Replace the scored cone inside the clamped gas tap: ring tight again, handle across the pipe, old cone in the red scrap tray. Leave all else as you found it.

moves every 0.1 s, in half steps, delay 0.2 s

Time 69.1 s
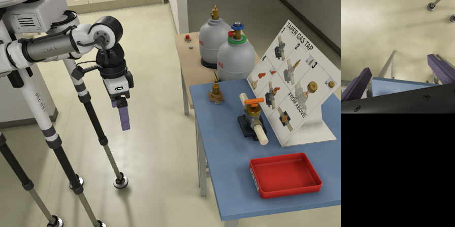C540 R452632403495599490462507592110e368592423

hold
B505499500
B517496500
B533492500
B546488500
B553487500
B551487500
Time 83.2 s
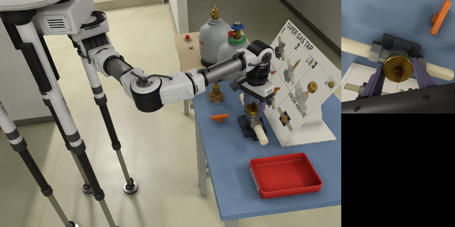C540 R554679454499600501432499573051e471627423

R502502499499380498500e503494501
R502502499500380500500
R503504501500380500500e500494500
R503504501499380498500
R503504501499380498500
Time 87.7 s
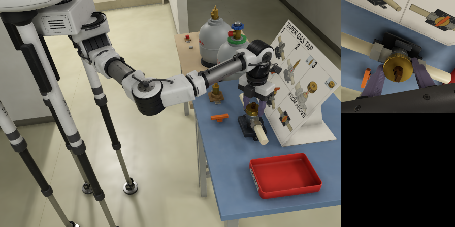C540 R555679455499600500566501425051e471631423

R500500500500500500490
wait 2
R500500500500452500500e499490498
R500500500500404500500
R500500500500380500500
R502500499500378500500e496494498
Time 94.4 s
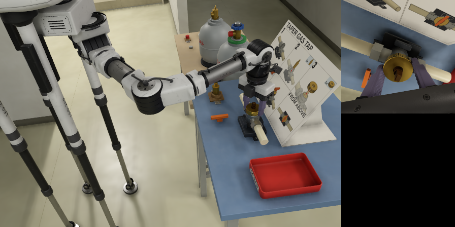C540 R555679455499600500565501424051e471630423

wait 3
R500500500500452500500
R500500500500402500500e499490498
R500500500500378500500
R502500499500378500500
R502500499500380500500e500494500
R502500499500378500500
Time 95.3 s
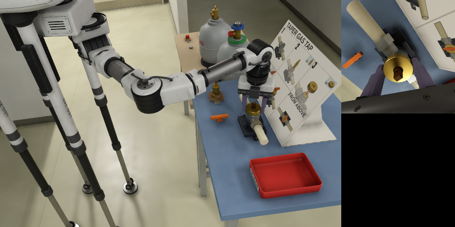C540 R554679455499600500598501479051e471629423

R502500499500378500500e496492498
R502500499500378500500
R502500499500378500500e500496500
R502500499500378500500
R503500501500378500500e500492500
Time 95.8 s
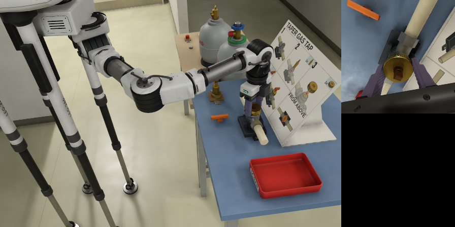C540 R554679455499600500564500577051e471628423

R503500501500378500500
R503500501500378500500e500492500
R503500501500378500500
R503500501500378500500e500492500
R503500501500378500500
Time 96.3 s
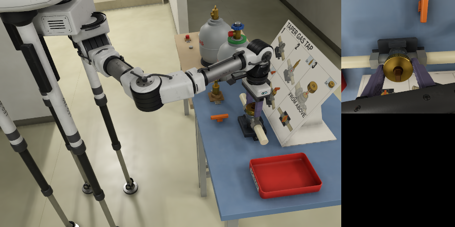C540 R554679454499600500463499593051e471627423

R503500501500378500500
R503500501500378500500e504496502
R501500502500378500500
R501500502500378500500e500494500
R501500502500378500500
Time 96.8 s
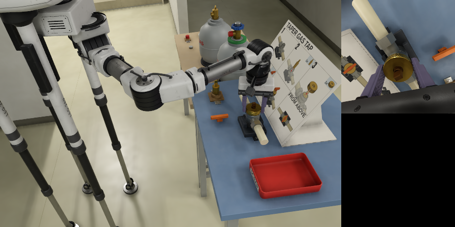C540 R554679454499600500401499510051e471626423

R501500502500378500500e500494500
R501500502500378500500
R501500502500378500500
R501500502500378500500e500496500
R501500502500384500512
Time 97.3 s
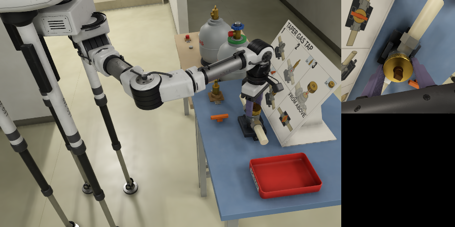C540 R555679454499600500435500424051e471625423

R500500500500410500500
R500500500500444500500
R500500500500484500500
R500500500500520500500e499492498
R500500500500564500500
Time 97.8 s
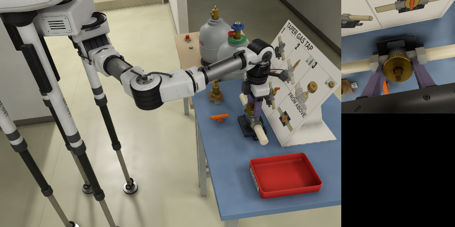C540 R555678454499600500517501402057e471625423

R500500500500598500500
R500500500500616500500e500504500
R500500500500618500500
R500500500500620500500e500498500
R500502500500620500500
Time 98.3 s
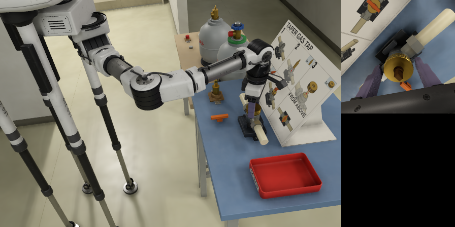C540 R555678454499600500449500414063e471625423

R500500500500620500500
R500500500500618500500e500502500
R500500500500618500500
R500500500500620500500e500498500
R500500500500620500500
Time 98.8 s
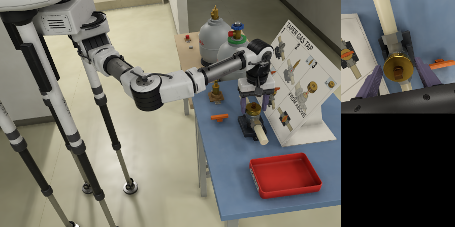C540 R555678455500600500400500503063e471626423

R500500500500620500500e500498500
R500502500500620500500
R500500500500620500500e500498500
R500498500500618500500
R500498500500618500500e497502499
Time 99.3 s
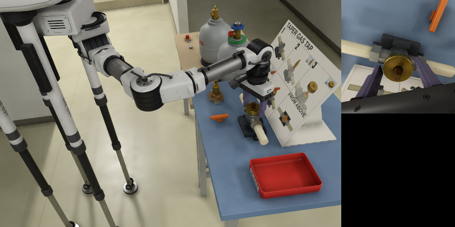C540 R555679455500600500445500583063e471626423

R500500500502620499500
R500500500502620499500e503502501
R500502500500620500500
R500500500500618500500e500500500
R500498500502618499500
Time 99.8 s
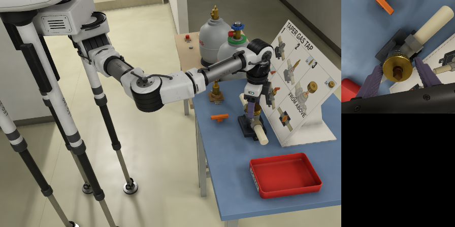C540 R555679454499600500555501584063e471627423

R500500500502620499500e500504500
R500502500500620500500
R500500500500620500500e500502500
R500500500500620500500
R500500500500614500460e500500500
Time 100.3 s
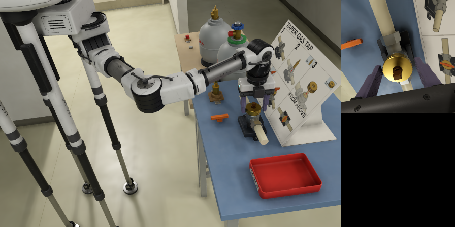C540 R555679455499600500600501493063e471628423

R500502500500586500460
R500500500500556500460
R500500500500528500500
R500500500500510500460
R500500500500500500490
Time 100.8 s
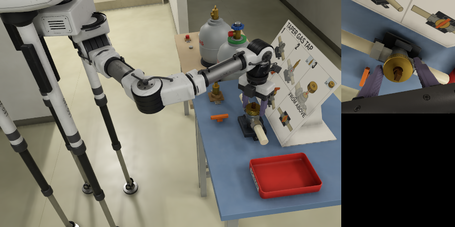C540 R555679455499600500567501426053e471629423

R500500500500498500490
R500500500500500500490
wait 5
R500500500500452500500
R500500500500404500500e496494498
R500500500500380500500
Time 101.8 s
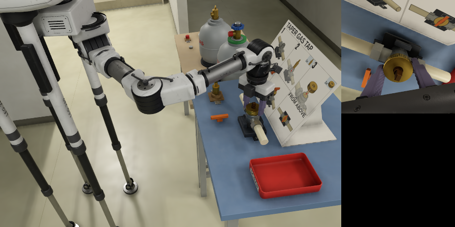C540 R555679455499600500566501425052e471629423

R502500499500378500500e496492498
R502500499500378500500
R502500499500378500500e496492498
R502500499500378500500
R502500499500378500500
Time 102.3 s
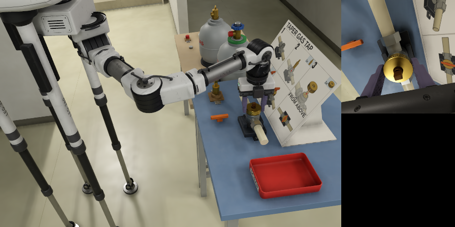C540 R554678455499600500599501512052e471628423

R502500499500378500500e500496500
R502500499500378500500
R503500501500378500500e500492500
R503500501500380500500
R503500501500380500500e500494500
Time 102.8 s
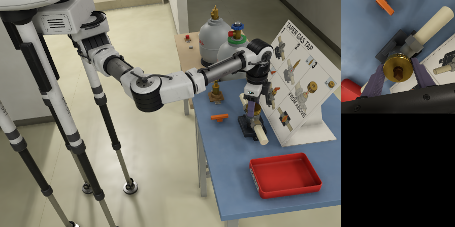C540 R554678455499600500546500589052e471627423

R503500501500378500500
R503500501500378500500e500494500
R503500501500378500500
R503500501500378500500e500492500
R503500501500378500500
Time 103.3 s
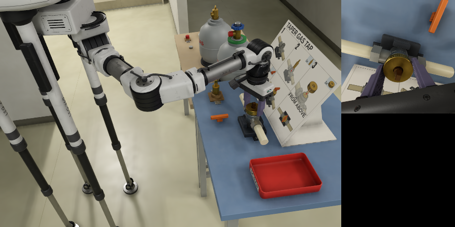C540 R554678454499600500435499576052e470626422

R501500502500378500500
R501500502500378500500e500496500
R501500502500378500500
R501500502500378500500
R501500502500378500500e500494500
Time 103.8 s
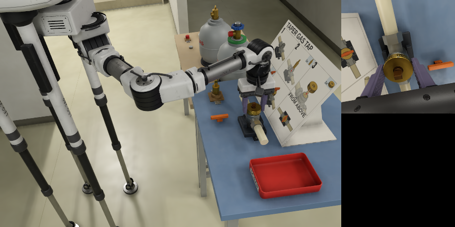C540 R554678454499600500402499479052e471626422

R501500502500378500500
R501500502500378500500
R501500502500384500512e500498500
R500500500500410500500
R500500500500444500500
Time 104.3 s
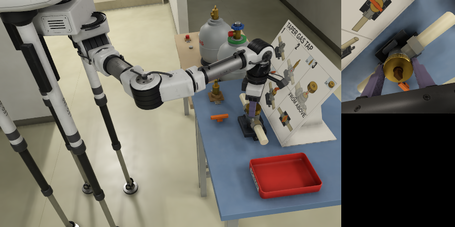C540 R555678454499600500473500404052e471625423

R500500500500484500500
R500500500500518500500
R500500500500562500500e500500500
R500500500500596500500
R500500500500614500500e499496498
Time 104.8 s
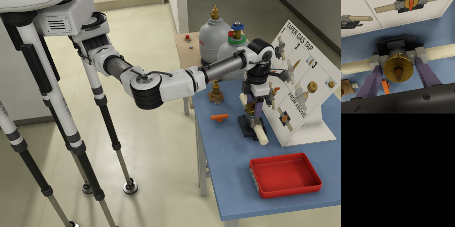C540 R555678455499600500514501401064e471625423

R500500500500616500500
R500500500500616500500
R500498500500616500500e500502500
R500500500500618500500
R500500500500618500500e500496500
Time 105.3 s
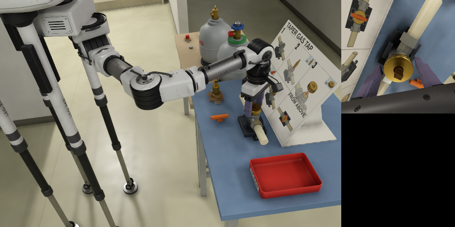C540 R555678455499600500426500433064e471626423

R500502500500616500500
R500500500500616500500
R500502500500616500500e500502500
R500500500500616500500
R500498500500616500500e500498500
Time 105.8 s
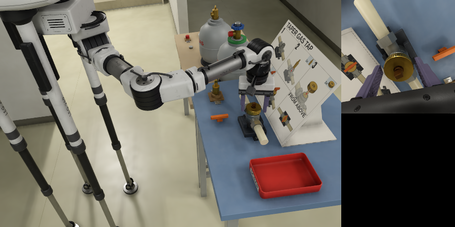C540 R555678455500600500405500530064e471626423

R500500500500618500500
R500500500500618500500e500498500
R500500500500616500500
R500500500502616499500
R500500500502616499500e500506500
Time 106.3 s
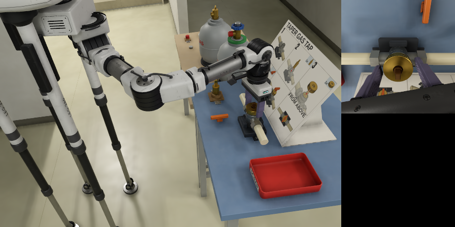C540 R555678455499600500477500597064e471626423

R500500500500616500500
R500500500500616500500e500496500
R500502500500618500500
R499500498500612500460
R500500500502586499460e500506500
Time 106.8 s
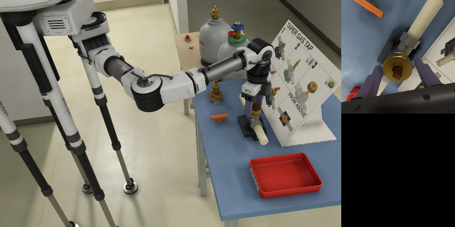C540 R555678455499600500564501577064e471627423

R500500500502556499460
R500500500500526500500
hold
R501500502500502500460
R501500502500500500490
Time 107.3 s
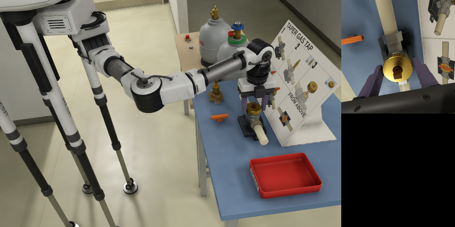C540 R555678454499600500599501511052e471628423

R501500502500500500490
R501500502500498500490
hold
hold
R501498502500452500500
R501498502500406500500e500494500
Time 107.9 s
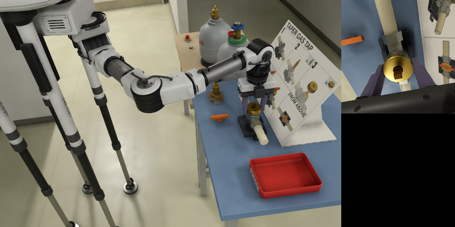C540 R554678454499600500600501510052e471628423

R501496502500384500500
R501494502500382500500e500490500
R501494502500382500500
R501492502500380500500e500490500
R501492502500382500500e500492500
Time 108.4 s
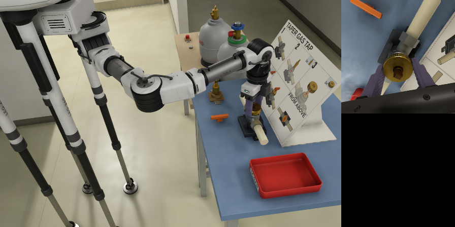C540 R555678454499600500560500580052e471627423

R501492502500382500500e500490500
R500490500500382500500e500492500
R500490500500382500500e500494500
R500490500500382500500e500494500
R500490500500382500500e500494500
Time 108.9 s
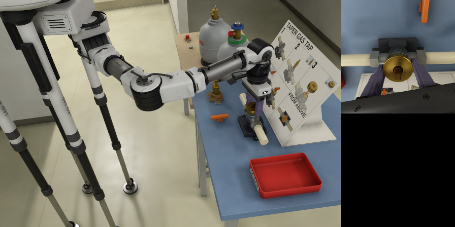C540 R555678454499600500460499592052e471626423

R500490500500382500500e500492500
R500490500500384500500e500490500
R502490499500384500500e504492502
R500496500500382500500e500494500
R500502500500382500500
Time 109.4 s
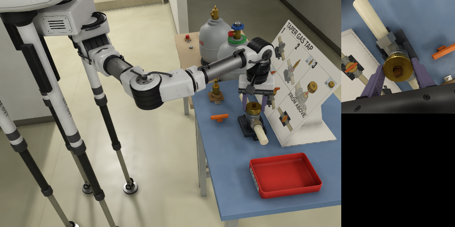C540 R555677454499600500401499512052e471625423

R500500500500390500500
R500500500500430500500
R500500500500472500500
hold
hold
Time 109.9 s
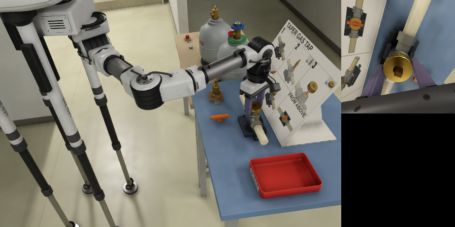C540 R555677454499600500424499435052e471625423

R500480500
R500458500
R500442500e501464502
R495442496500498500500e497462499
R475458478500494500500
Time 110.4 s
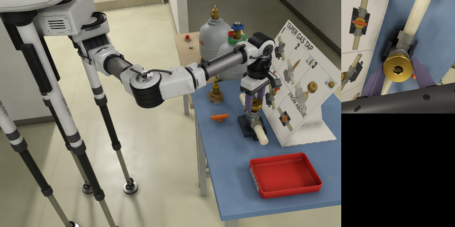C540 R555672454499600501425500434052e471624423

R452480455500490500500
R431496436500488500500
R423504427500486500500e415504452
R420516427500482500500
R425528430498482501500
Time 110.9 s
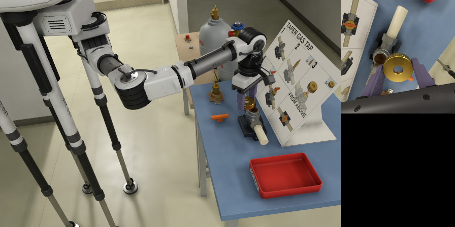C540 R544665445500600500430500429052e462619417

R444558447499482503500
R464586466499484503500e459546487
R484606484500486500500e479550495
R494604495500488500500e487548499
R497588499500490500500e497544502
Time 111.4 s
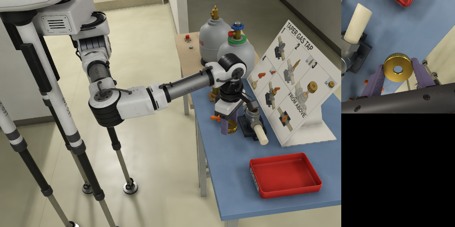C540 R530679432499600500441499419052e444627409

R500562500499492498500e497530502
R500544500e499522503
R500530500e498512501
R500516500e501508502
Re500502500
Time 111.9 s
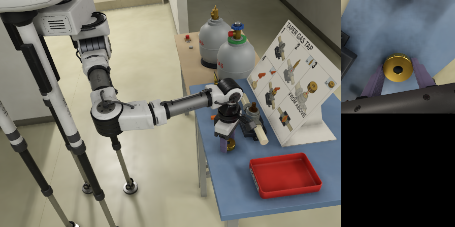C540 R529697431499600500447500415052e442636409

R499502498
hold
R500500500
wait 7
R500500500500500500512
hold
hold
hold
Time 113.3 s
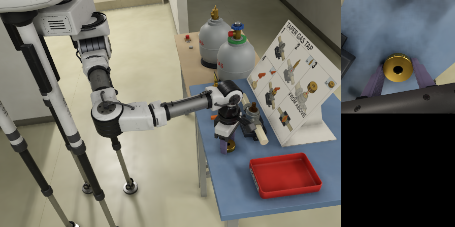C540 R529698431500600500447500415052e442637409

hold
hold
R500476500
R502448499499498498494
R504416499499484488500
R506398501499468481488e473460489
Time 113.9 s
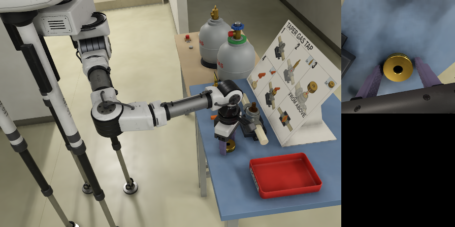C540 R529697431500600500447500415064e442636409

R512386506499460474500e468456488
R521390517498458472480e474464491
R545412540497456471500e503480501
R567436561492458471494e529488507
R581464578491462472500
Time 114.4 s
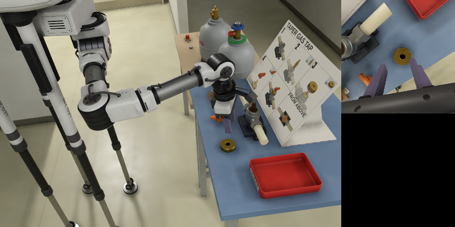C540 R532672433517599501471506404044e436627407

R584486583490466475496
R576500574492472479500
R560518558496478483500
R533534533498488490500e521520510
R512542511499496496495e501518502
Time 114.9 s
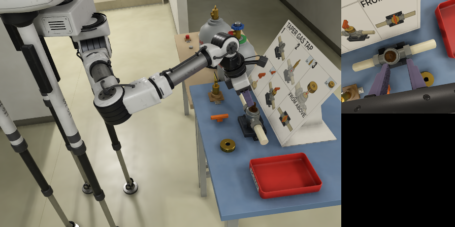C540 R551663451538592503504501400034e449627411

R500536500
R499524498500500500471
R500512500
R500506500
hold
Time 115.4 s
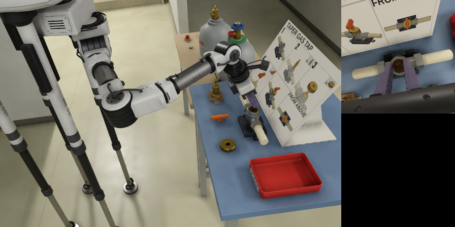C540 R555671455542591504510500400014e451631412

hold
hold
R500478500
R500454500
R500434500
R501428497
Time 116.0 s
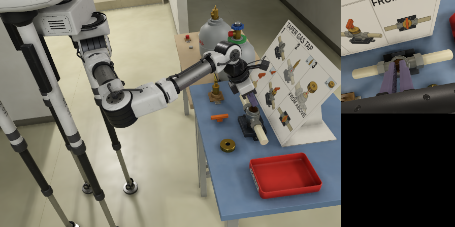C540 R555670455542591504510500400008e451631412

R503434483502504499500
R507446464502510499500
R513472430499520498500e493478497
R518494403499528498500e487484495
R521504386500532500500e487492495
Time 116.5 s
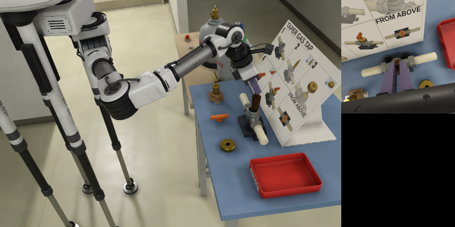C540 R556654450542591503505501400008e452623412

R521506383500532500500e494498499
R521506383500532500500e503496501
R521508383499532498500e509502503
R524502384499532498500e512492506
R519514387500532500500e520498508
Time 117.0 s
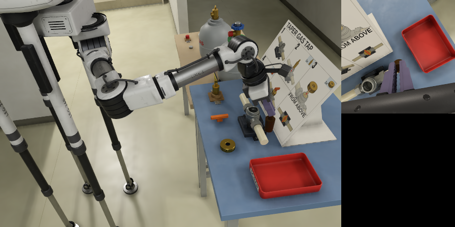C540 R561655424541591492480500402008e450622411

R518528400499530498500
R515550419497524499500
R509564453498514501500
R505554482
R501532497
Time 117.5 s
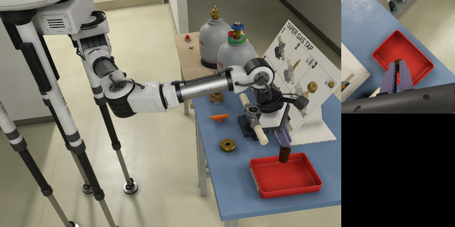C540 R566663395537591481454500411008e455623413

R498510501
hold
hold
R500518500
R500534500
R500544500
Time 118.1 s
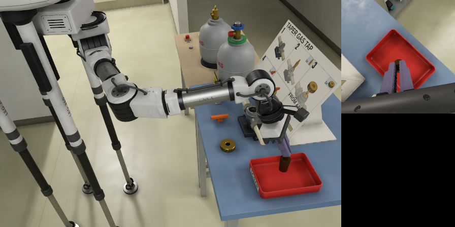C540 R566669394537591480454500411008e455627413

R500536500e494514499
R498530501e494512499
R498522501e497512499
R498512501e497506499
Re497502499
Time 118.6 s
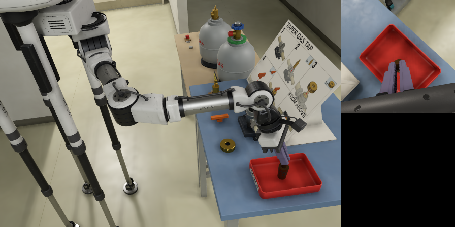C540 R566678394537591480454500411008e455631413

hold
R500502500500500500500
R500502500500500500516
hold
hold
hold
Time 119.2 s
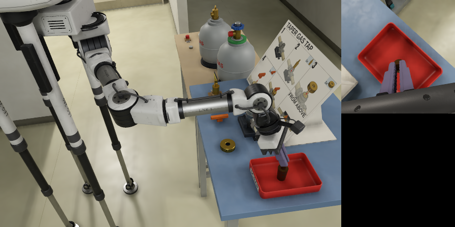C540 R566680394538591480454500411008e454632413

hold
hold
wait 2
R500474500
R499448503
R495422518500498500500
